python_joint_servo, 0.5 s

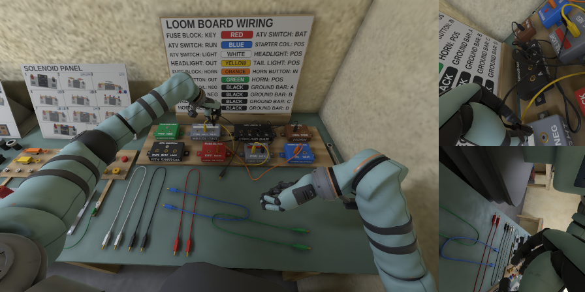R joints 27 23 -15 129 116 -111 -54, 344 -39 147, 46 55 -70, -77 64 0, 12, tips 14 22 90, 14 57 91, 5 36 62. L joints 61 41 -39 70 92 -74 -2, 633 182 99, 8 6 -100, -64 76 0, 1, tips 12 -30 105, 14 -48 105, 6 -38 53. Torso joints 279. Base. Head 14 43. Camera 120 20 545, 64 18 -74, 24 -97 -2
right.servo_j([0.474, 0.401, -0.267, 2.260, 2.030, -1.944, -0.943])
right.gripper.move(0.012)
right.move_thumb(0.014, 0.022, 0.090)
right.move_index(0.014, 0.057, 0.091)
right.move_middle(0.005, 0.036, 0.062)
left.servo_j([1.070, 0.722, -0.678, 1.226, 1.606, -1.293, -0.041])
left.gripper.move(0.001)
left.move_thumb(0.012, -0.030, 0.105)
left.move_index(0.014, -0.048, 0.105)
left.move_middle(0.006, -0.038, 0.053)
torso.move(0.279)
base.move(0.000, 0.000, 0.000)
head.move(0.243, 0.751)

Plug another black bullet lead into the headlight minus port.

right.servo_j([0.474, 0.401, -0.266, 2.259, 2.030, -1.944, -0.944])
left.servo_j([1.057, 0.714, -0.679, 1.218, 1.586, -1.271, -0.061])
left.gripper.move(0.000)
left.move_thumb(0.014, -0.043, 0.100)
left.move_index(0.016, -0.038, 0.101)
left.move_middle(0.006, -0.038, 0.052)
